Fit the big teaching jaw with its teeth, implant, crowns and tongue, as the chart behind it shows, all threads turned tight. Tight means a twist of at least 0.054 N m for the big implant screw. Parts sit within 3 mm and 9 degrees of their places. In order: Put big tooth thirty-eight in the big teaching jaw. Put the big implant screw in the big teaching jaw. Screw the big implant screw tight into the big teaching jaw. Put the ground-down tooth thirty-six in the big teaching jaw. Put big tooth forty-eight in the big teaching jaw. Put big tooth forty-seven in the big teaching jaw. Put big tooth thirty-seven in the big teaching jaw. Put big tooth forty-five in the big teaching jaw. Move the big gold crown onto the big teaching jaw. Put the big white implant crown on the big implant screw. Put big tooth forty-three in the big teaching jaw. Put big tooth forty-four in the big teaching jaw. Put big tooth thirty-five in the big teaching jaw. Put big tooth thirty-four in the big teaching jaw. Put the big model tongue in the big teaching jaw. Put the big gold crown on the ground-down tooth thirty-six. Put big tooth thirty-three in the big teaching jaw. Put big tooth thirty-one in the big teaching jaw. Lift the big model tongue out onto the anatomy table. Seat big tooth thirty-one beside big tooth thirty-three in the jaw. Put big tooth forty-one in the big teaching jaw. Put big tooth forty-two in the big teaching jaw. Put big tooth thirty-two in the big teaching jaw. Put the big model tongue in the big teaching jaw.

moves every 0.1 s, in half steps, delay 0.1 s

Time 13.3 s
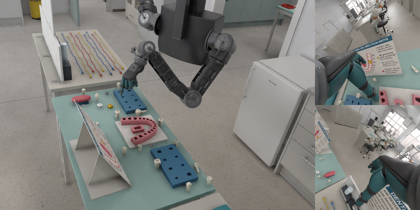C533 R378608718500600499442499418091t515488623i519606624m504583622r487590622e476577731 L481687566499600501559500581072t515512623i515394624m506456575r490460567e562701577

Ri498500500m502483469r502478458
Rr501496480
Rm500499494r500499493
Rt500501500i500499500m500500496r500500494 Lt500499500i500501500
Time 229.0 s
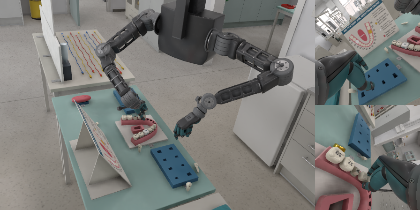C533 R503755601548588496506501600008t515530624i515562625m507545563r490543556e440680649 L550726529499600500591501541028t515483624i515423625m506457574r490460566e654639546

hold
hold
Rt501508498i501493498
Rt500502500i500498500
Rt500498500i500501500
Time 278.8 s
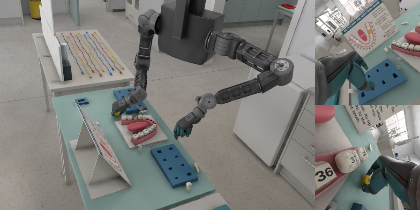C533 R461766617478587544411500455016t514524624i515566625m507544563r490542556e496714699 L550726529499600500591501541028t515483624i515423625m506457574r490460566e654639546

hold
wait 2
Rt502509498i501492498
Rt500503500i500497500
Rt500499500i500501500
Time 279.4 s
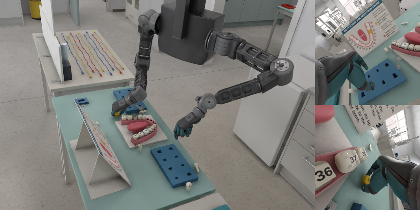C533 R461766617478587544411500455017t515524624i515566625m507545563r490543556e496714699 L550726529499600500591501541028t515483624i515423625m506457574r490460566e654639546

Rt500497500i500503500
Rt500495500i500505500
Rt500495500i500507500m500499505r500498504
Rt500498500i500505500m500500506r500497506
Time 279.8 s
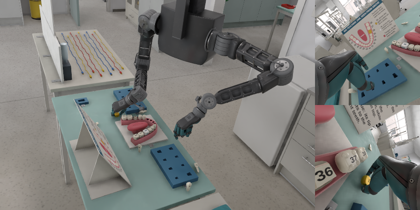C533 R461766617478587544411500455022t515521624i515570625m507545563r490543556e496714699 L550726529499600500591501541028t515483624i515423625m506457574r490460566e654639546

Rm500500506r500498507
R502498499m500500505r500499506
R503492496m500499505r500500504
R504484491
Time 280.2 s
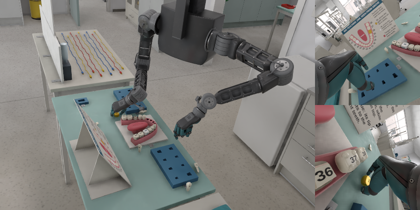C533 R461766617478587544411500455026t515519624i515574625m507545570r490540563e496714699 L550726529499600500591501541028t515483624i515423625m506457574r490460566e654639546

R506472486r500500501
R509460482
R512440478r500500501
R512426478499498498500t500495500i500505500
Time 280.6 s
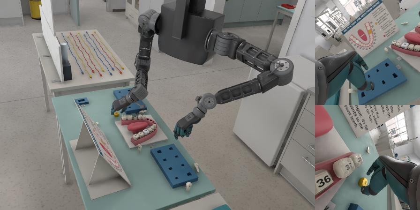C533 R462760614478587543411500455025t515519624i515575625m507544574r490540565e496715696 L550726529499600500591501541028t515483624i515423625m506457574r490460566e654639546

R507424483496490497500
R504434491494478496500
R499456503490460494500e463486550
R494478510487446488500e443472582
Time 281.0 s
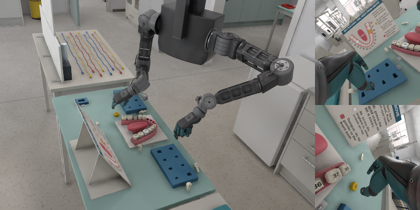C533 R464745611476589539415500448032t515514624i515579625m507544574r490540566e495715695 L550726529499600500591501541028t515483624i515423625m506457574r490460566e654639546

R488496515485432483500
R488504515485422479500
R487508518486416476500
R486510516488416472500
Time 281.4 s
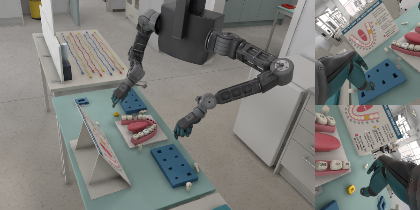C533 R462743612473595514455501411033t515514624i515579625m507544574r490540566e474700721 L550726529499600500591501541028t515483624i515423625m506457574r490460566e654639546

R485508514493422472500
R485506510497428472500
R485506510501434475500
R482508509503440479500
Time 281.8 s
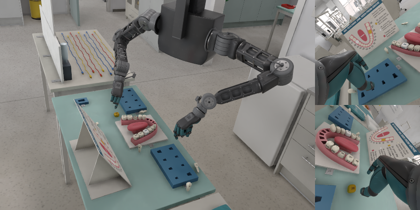C533 R461745614486599500504501400033t515514624i515579625m507544574r490540566e453682727 L550726529499600500591501541028t515483624i515423625m506457574r490460566e654639546

R483506506503454483500
R487504505502468486500
R495504503502480490500
R496502502
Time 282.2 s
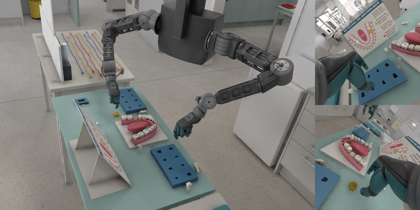C533 R458746616499600499540499409033t515514624i515579625m507544574r490540566e438668721 L550726529499600500591501541028t515483624i515423625m506457574r490460566e654638546

hold
hold
R500502500
R503508501
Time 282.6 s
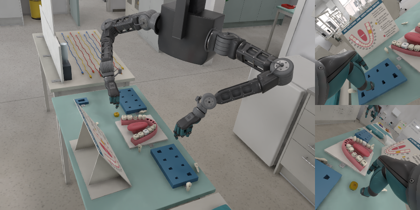C533 R458746616500600499542499409033t515514624i515579625m507544574r490540566e438668721 L550726529499600500591501541028t515483624i515423625m506457574r490460566e654638546

R504518504500498500500
R508536507500494500500
R512550510498494501500t500502500
R513556507498494501500t500506500i500495500r500500499
